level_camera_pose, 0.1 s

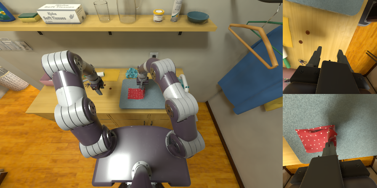R 11 679 497, 0 100 0, 100 0 2, 3. L -326 632 437, 0 100 1, 0 1 -100, 54. Base. Head 0 57. Camera 1673, 0 84 54, 100 0 0
R503670374500600500600500502003 L418658359500600501500501400054 B500500500 E500500

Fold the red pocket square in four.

R499669374500600500600500502002
